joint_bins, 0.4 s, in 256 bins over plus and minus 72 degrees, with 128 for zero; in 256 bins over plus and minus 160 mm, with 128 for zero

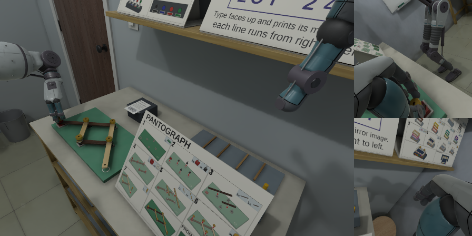R joints 149 38 -81 117 -92 115 -78, 591 -98 522, 0 -1 -100, 87 -50 0, 119, tips 21 -14 152, 30 130 154, 6 130 155. L joints 120 106 -109 80 128 -96 -124, 313 766 66, 1 -9 -100, 7 99 -9, 11, tips 31 -43 152, 34 -78 155, 7 -70 152. Torso joints 434. Base. Camera 334 -136 609, 48 66 -58, 83 -56 6

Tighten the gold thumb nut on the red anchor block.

128 128 128 128 128 128 128 255 128 128 128 128 128 128 128 128 128 128 127 128 128 128 127 127 0 127 132 130 128 126 129 128 126 130 128 128 128 128
